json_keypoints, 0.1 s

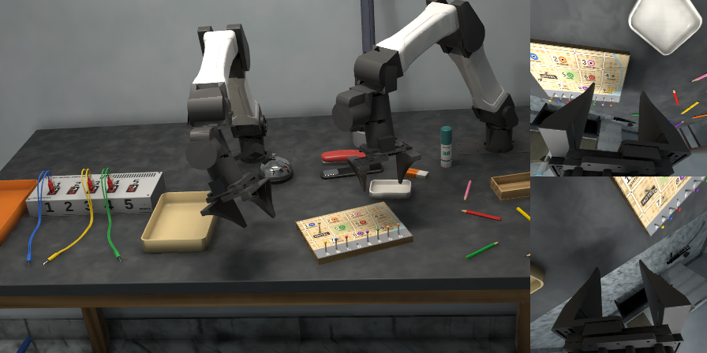R 500 -223 889, 26 36 -90, 14 91 40, 65. L 361 20 881, 22 10 -97, -30 95 3, 75. Camera 1796 33 1675, -87 -16 -47, -12 99 -11
{"right": {"points": [468.8, -265.7, 996.7, 493.7, -261.6, 871.9, 505.5, -184.5, 905.7]}, "left": {"points": [334.6, 7.6, 997.0, 346.8, 65.4, 882.2, 375.3, -25.2, 879.0]}}

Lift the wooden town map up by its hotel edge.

{"right": {"points": [482.4, -261.0, 986.3, 512.1, -246.5, 864.2, 523.9, -176.8, 901.5]}, "left": {"points": [327.5, -27.8, 986.6, 341.3, 31.4, 872.8, 373.7, -57.8, 869.9]}}
